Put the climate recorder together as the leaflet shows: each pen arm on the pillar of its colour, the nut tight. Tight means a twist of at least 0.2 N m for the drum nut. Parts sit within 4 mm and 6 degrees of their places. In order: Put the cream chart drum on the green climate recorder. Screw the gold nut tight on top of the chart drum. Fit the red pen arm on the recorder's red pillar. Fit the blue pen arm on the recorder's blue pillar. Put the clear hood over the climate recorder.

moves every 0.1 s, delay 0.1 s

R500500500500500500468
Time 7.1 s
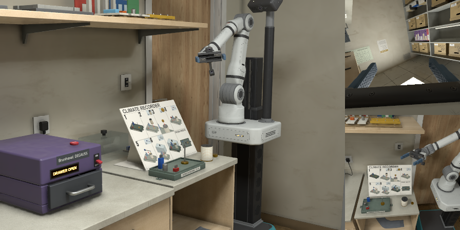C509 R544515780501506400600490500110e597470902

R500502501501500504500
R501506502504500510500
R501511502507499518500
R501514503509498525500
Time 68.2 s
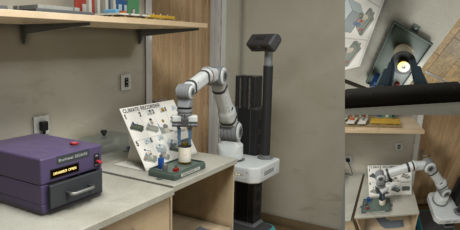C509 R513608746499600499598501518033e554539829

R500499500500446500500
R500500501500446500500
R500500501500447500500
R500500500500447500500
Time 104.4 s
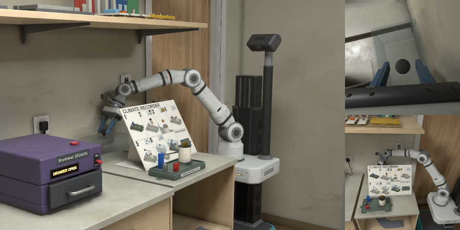C509 R416604791462583459427501569052e521544855

R500500500500500500460
R500500500500500500466
R500500500
hold
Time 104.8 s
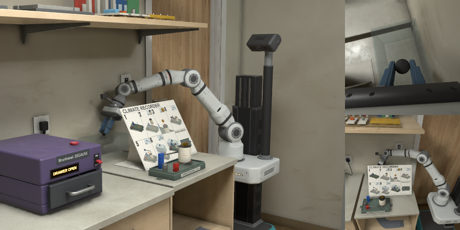C509 R416604791462583459427501569029e521544855

hold
R500489500
R502477501
R510466505499501501500
R519463510498501501500
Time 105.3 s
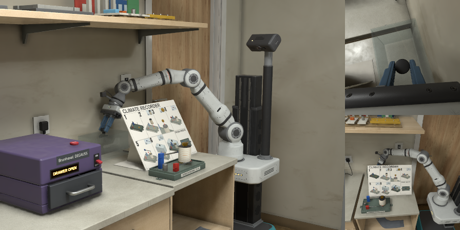C509 R416598791462583459428501569029e524541856

R525465514498500500500
R529470518498500500500
R531472523498500500500
R533470528498500501500
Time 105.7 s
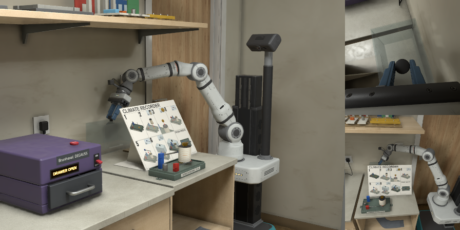C509 R428585798461582457428503569029e537531863

R532471532
R531471534499499502500
R530471535499499502500
R529470536499500502500
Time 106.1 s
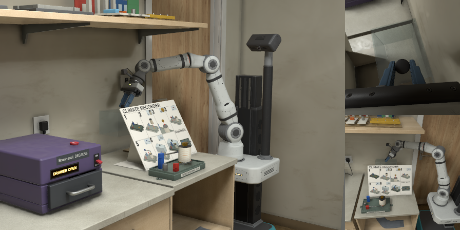C509 R442572812460580455427502569029e554523873

R528470535499499502500
R527471534499499502500
R525473532499500502500
R522474528499500502500
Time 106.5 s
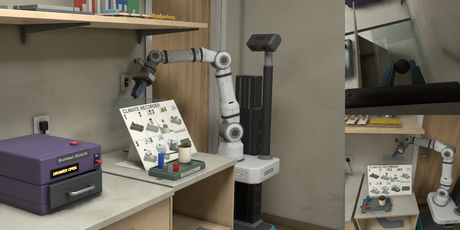C509 R454560827458578454427501568029e570520880

R520475526
R520475525500499501500
R521473524
R522472522
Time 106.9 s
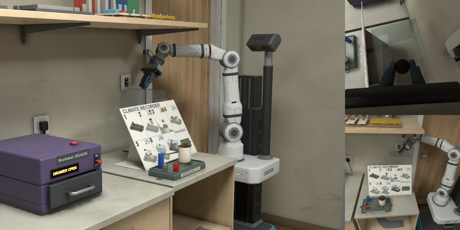C509 R464549838457577453426500567029e580519883

R523472519
R524471516
R526471512501500499500
R529473506501499498500
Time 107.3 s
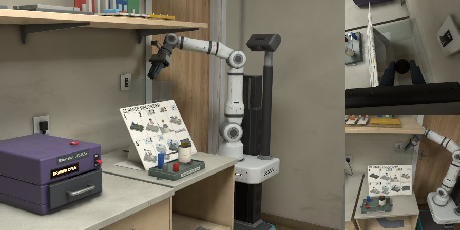C509 R474537846458577453426500567029e588519884

R532477499501500497500
R535482492500501497500
R536487485500500497500
R535492481500500497500
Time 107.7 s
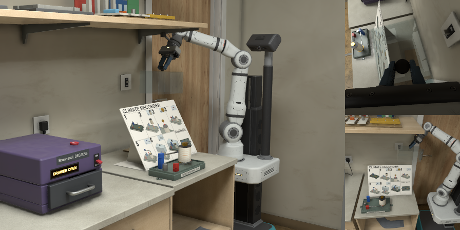C509 R487529845460580454427502568029e594520885

R532498477499501497500
R531503474499500497500
R528507472499500498500
R525511470498500499500
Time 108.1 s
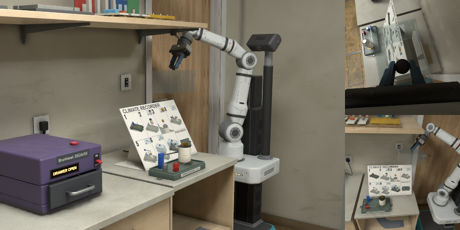C509 R501529835464581454427506568029e601521890

R522514469
R519516469498500500500
R515518468
R512519467499500501500
